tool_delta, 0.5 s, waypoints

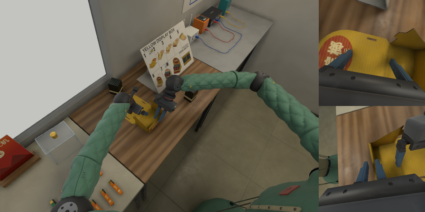R 44 833 517, -34 82 -46, -80 0 59, 20. L -68 882 608, 31 86 41, 80 0 -60, 109. Base. Camera 899, 5 81 58, 100 -6 0

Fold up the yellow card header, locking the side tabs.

R493491511500500500500 L493501512500499500501 B500500500
